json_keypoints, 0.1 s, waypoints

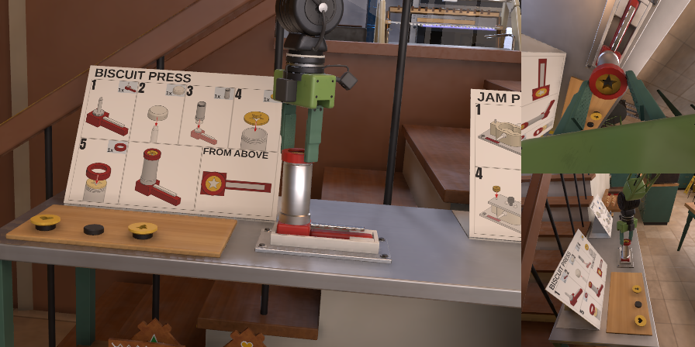R 992 -48 157, 0 0 -100, 17 -98 0, 57. Base. Camera 501 -1031 373, 39 90 -22, 92 -38 5
{"arm": {"points": [992.6, -48.4, 277.3, 985.8, -10.5, 157.4, 999.2, -86.1, 157.3]}, "base": [0.0, 0.0, 0.000]}

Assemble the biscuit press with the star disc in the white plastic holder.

{"arm": {"points": [992.4, -48.3, 278.2, 986.4, -16.0, 158.2, 998.2, -80.3, 158.1]}, "base": [-0.1, -0.2, -0.001]}
